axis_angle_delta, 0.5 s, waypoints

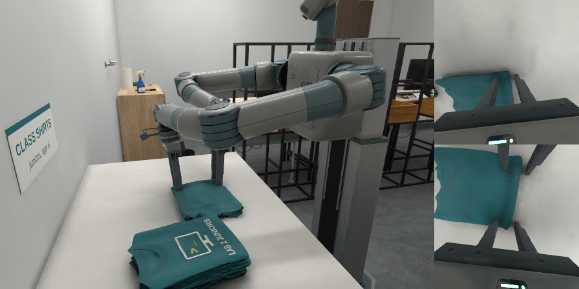R 433 -20 19, 8 15 -99, 5 -99 -15, 44. L 579 -16 20, -10 15 -98, 6 -99 -15, 45. Base. Camera 680 928 489, -24 -92 -32, -97 25 0

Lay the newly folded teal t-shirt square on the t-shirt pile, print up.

right position: 0.0 0.6 -0.2; rotation: 1.00 0.00 0.00 4.0; gripper: 3.2
left position: -0.1 0.6 -0.1; rotation: 1.00 0.04 0.01 3.7; gripper: 3.2
base: 0.0 0.0 0.0
